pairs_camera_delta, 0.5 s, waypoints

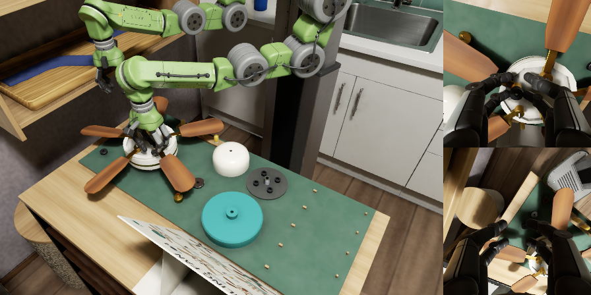R -358 -207 1117, 3 73 69, 100 -2 -2, 31, tips 19 -24 146, 18 23 147, -18 24 146, -18 -23 147. L -210 -3 992, 3 72 69, -90 -28 33, 17, tips 19 18 145, 18 -15 144, -18 -20 146, -18 18 146. Base. Camera 786, -3 -72 -69

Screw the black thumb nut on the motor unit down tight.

R: position x=+0 y=+1 z=+0 rotation rx=+0.1 ry=+0.0 rz=+0.0 grip=+1 thumb thumb_x=+0 thumb_y=+0 thumb_z=+0 index index_x=+0 index_y=+0 index_z=+0 middle middle_x=+0 middle_y=+0 middle_z=+0 ring ring_x=+0 ring_y=+0 ring_z=+0 | L: position x=+17 y=+0 z=-1 rotation rx=-2.1 ry=-43.6 rz=-41.6 grip=+15 thumb thumb_x=+0 thumb_y=+7 thumb_z=+2 index index_x=+0 index_y=-9 index_z=+2 middle middle_x=+0 middle_y=-5 middle_z=+0 ring ring_x=+0 ring_y=+7 ring_z=+1 | base forward=+0 left=+0 turn_left=+0.0
